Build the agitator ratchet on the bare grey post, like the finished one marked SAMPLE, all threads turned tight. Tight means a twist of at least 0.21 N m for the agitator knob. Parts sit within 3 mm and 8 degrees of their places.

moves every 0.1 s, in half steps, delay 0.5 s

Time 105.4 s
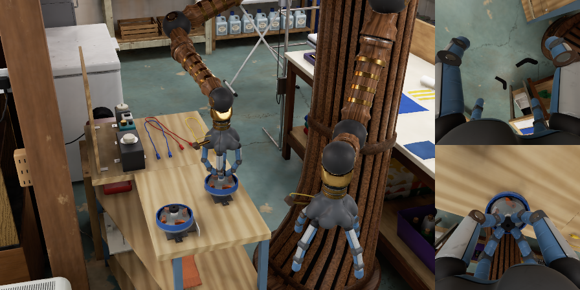C529 R500744640500600500513500599025t500479678i523500678m500523678r479500678e460636729 L569727515500600500443500582195t500610679i610500679m500390679r390500679e602691608

hold
R502500504
hold
hold
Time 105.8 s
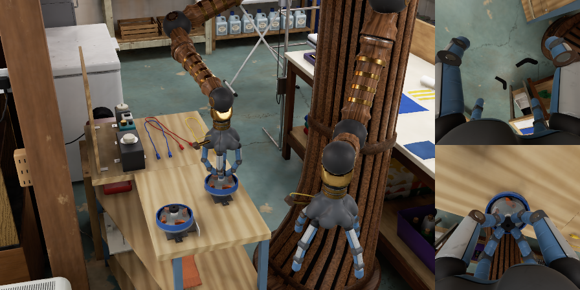C529 R500744640500600500513500599025t500479678i523500678m500523678r478500678e461636728 L569727515500600500443500582195t500610679i610500679m500390679r390500679e602691607

R502502502
R502506504
R502508504
R500508504
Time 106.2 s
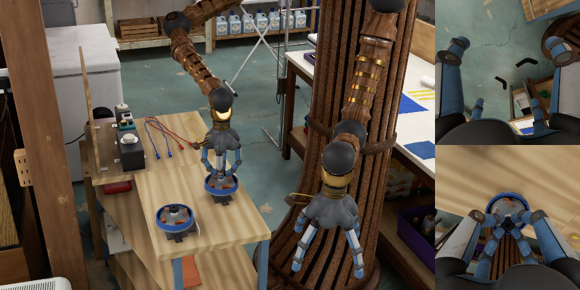C529 R500744640500600500513500599025t500479678i523500678m500523678r479500678e461636729 L569727515500600500443500582195t500610679i610500679m500390679r390500679e602691607

R500498502
hold
R502500502
hold
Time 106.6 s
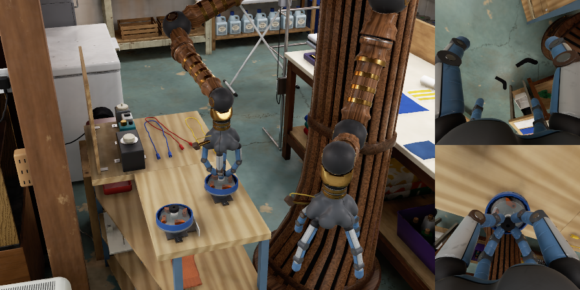C529 R500744640500600500513500599025t500479678i523500677m500523678r478500678e461636729 L569727515500600500443500582195t500610679i610500679m500390679r390500679e602691607

hold
hold
hold
R502496502
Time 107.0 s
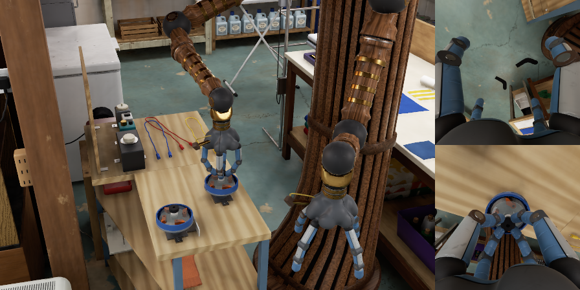C529 R500744640500600500513500599025t500479678i523500677m500523678r478500678e461636728 L569727515500600500443500582195t500610679i610500679m500390679r390500679e602691607

hold
R500498504
R500500504i482500491r520500489
R500504504
R500508504
R500508504
R500498502
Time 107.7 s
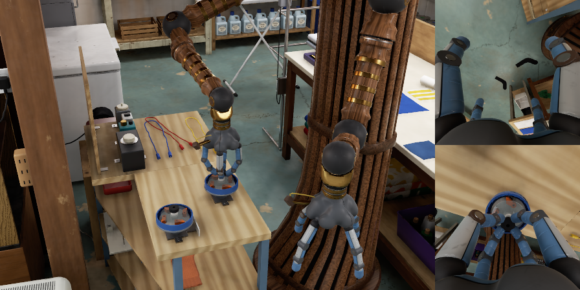C529 R500744640500600500513500599025t500479678i523500678m500523678r478500678e460636729 L569727515500600500443500582195t500610679i610500679m500390679r390500679e602691607

hold
hold
hold
hold
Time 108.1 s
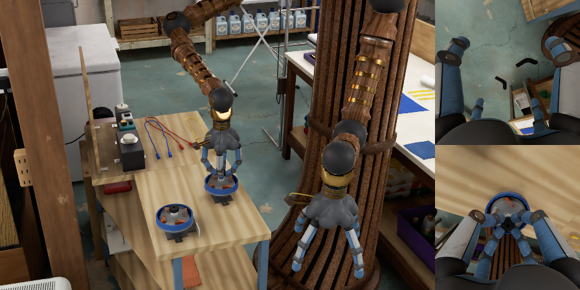C529 R500744640500600500513500599025t500479678i523500678m500523678r479500678e461636729 L569727515500600500443500582195t500610679i610500679m500390679r390500679e602691607

hold
R502498504
R502496504
R502494502
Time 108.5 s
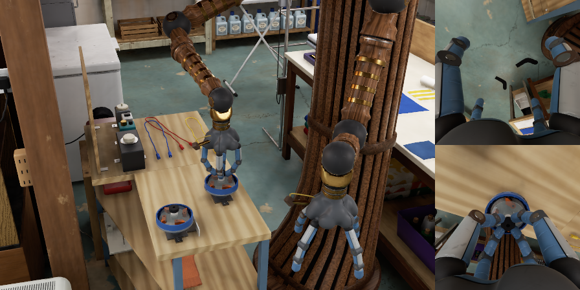C529 R500744640500600500513500599025t500479678i523500678m500523678r479500678e461636729 L569727515500600500443500582195t500610679i610500679m500390679r390500679e602691607

R502496502
R502502502
R500506502
R500508502
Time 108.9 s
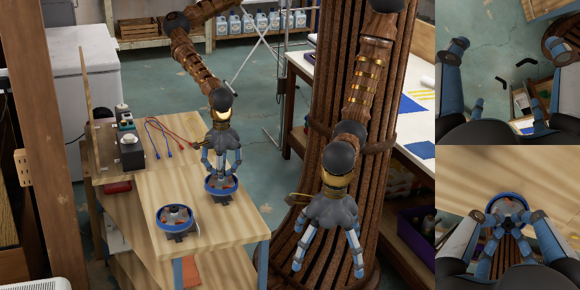C529 R500744640500600500513500599025t500478678i523500678m500523678r479500678e460636729 L569727515500600500443500582195t500610679i610500679m500390679r390500679e602691608

R500508504
R500508504
R500498502
hold
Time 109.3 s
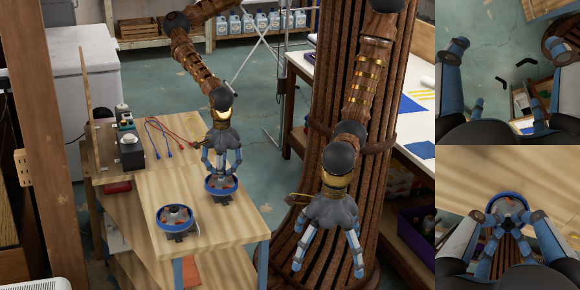C529 R500744640500600500513500599025t500478678i523500678m500523678r479500678e460636729 L569727515500600500443500582195t500610679i610500679m500390679r390500679e602691607

hold
hold
hold
hold
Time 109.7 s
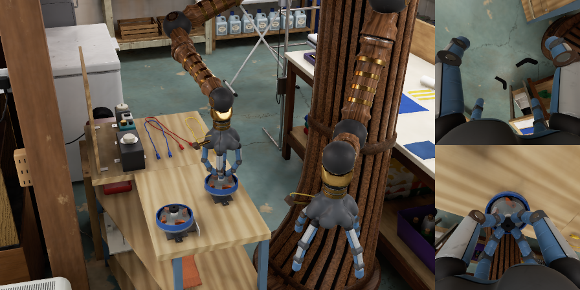C529 R500744640500600500513500599025t500479678i523500678m500523678r479500678e461637729 L569727515500600500443500582195t500610679i610500679m500390679r390500679e602691607

hold
R502496504
hold
hold
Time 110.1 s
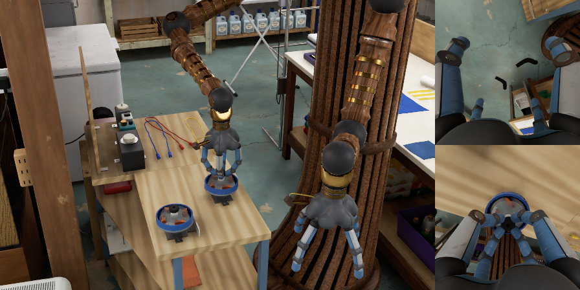C529 R500744640500600500513500599025t500479678i523500678m500523678r479500678e461636729 L569727515500600500443500582195t500610679i610500679m500390679r390500679e602691607

R500502502
R500506502
R502508502
R502508502
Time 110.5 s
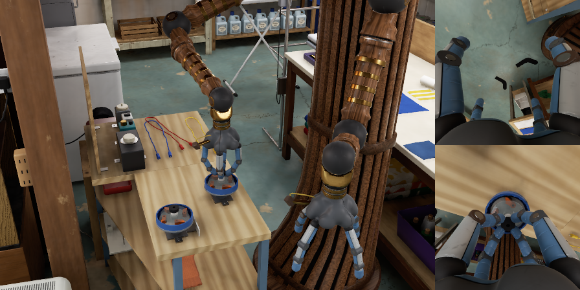C529 R500744640500600500513500599025t500479678i523500678m500523678r479500678e460636729 L569727515500600500443500582195t500610679i610500679m500390679r390500679e602691608

R500498502
Ri481501490m499481490r519499489
hold
hold
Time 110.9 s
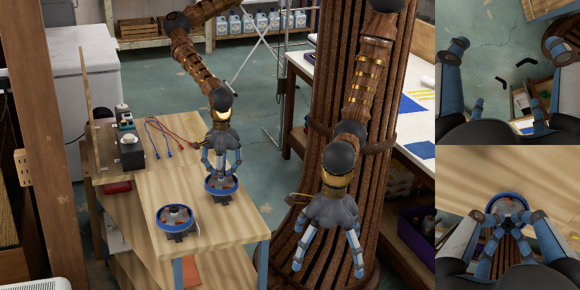C529 R500744640500600500513500599025t500479678i523500678m500523678r479500678e461636729 L569727515500600500443500582195t500610679i610500679m500390679r390500679e602691608

hold
hold
hold
R502496502
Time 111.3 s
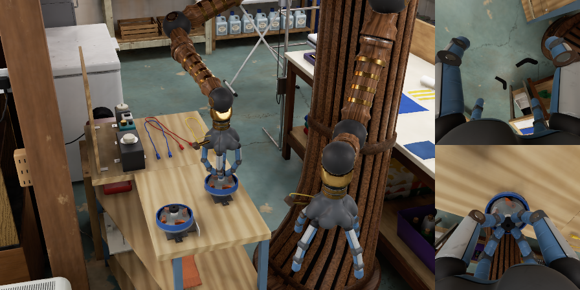C529 R500744640500600500513500599025t500479678i523500678m500523678r479500678e461636729 L569727515500600500443500582195t500610679i610500679m500390679r390500679e602691607

hold
R500496502
R498498500
R498502500
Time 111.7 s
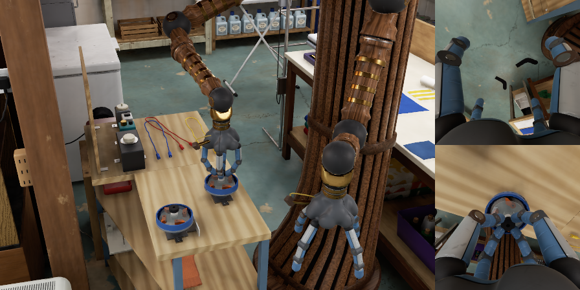C529 R500744640500600500513500599025t500479678i523501678m500523678r479500678e461636729 L569727515500600500443500582195t500610679i610500679m500390679r390500679e602691608

R500506502
hold
R502502502
hold
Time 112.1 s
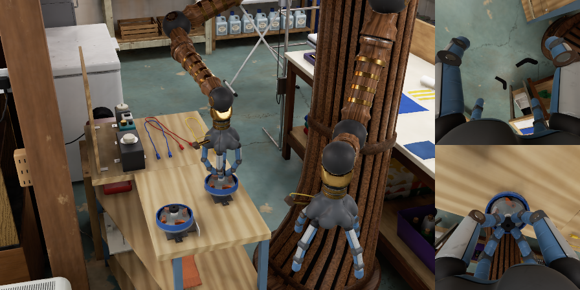C529 R500744640500600500513500599025t500479678i523501678m500523678r479500678e460636729 L569727515500600500443500582195t500610679i610500679m500390679r390500679e602691608

hold
R500500502500536500500
R500498502500574500500t500519489i473500484m500472483r528500482
R500498502500594502500t500521487i469500480m500468480r532500479
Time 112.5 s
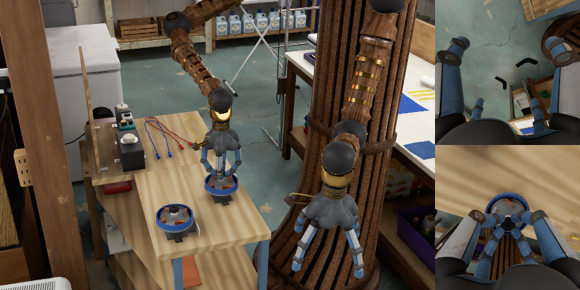C529 R500745640500600500513500599025t500479678i523501678m500523678r479500678e461637729 L569727515500600500443500582195t500610679i610500679m500390679r390500679e602691607

R500498500500602502500t500522487i468500480m500468479r532499478
R500496500500604500500
R500496502500604500500m499468479
R500498502500606502500
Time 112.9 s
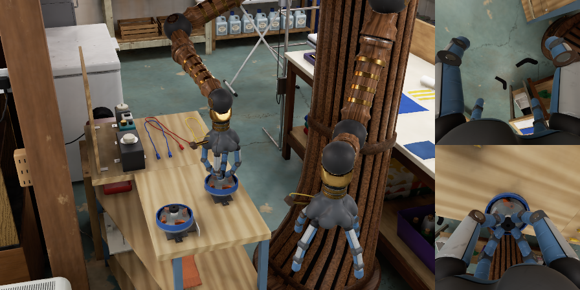C529 R500745640501600501532499595025t500479678i523501678m500523678r479500678e461639730 L569727515500600500443500582195t500610679i610500679m500390679r390500679e602691608

R500496502500608502500
R500496502500610502500
R502498502500610502500
R502496502500610502500
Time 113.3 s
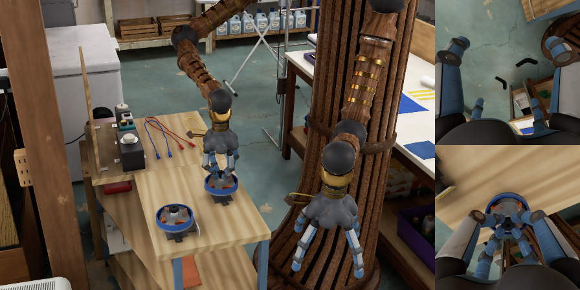C529 R500745640501600501589499545024t500479678i523500678m501523678r480501678e467651736 L569727515500600500443500582195t500610679i610500679m500390679r390500679e602691607

R502496502500610502500
R502498502500608500500t501522487i468502480m498468480r531498480e564554503
R502498502500608500500
R502496502500610502500
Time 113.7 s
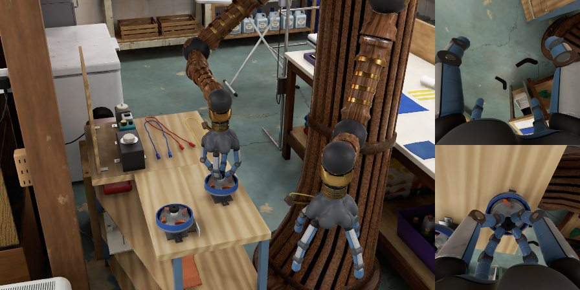C529 R499745640500600500593500464024t500479678i524500678m502523678r480501678e478665741 L569727515500600500443500582195t500610679i610500679m500390679r390500679e602691607

R502496502500610502500
R502498502500610502500
R502498502500610502500e572536482
R502498502500610502500
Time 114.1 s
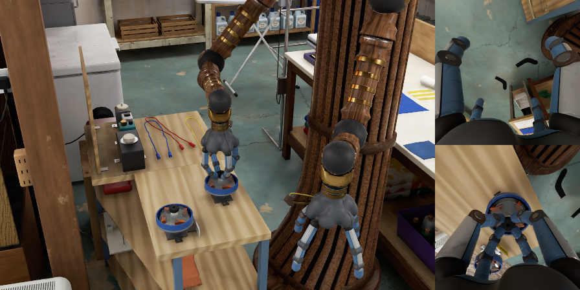C529 R499745640501600500535500406024t500479678i523500678m501522678r480500678e492679744 L569727515500600500443500582195t500610679i610500679m500390679r390500679e602691607

R502498502500610502500
R502498502500608502500e554518478
R502498502500604502500
R502498502500602502500
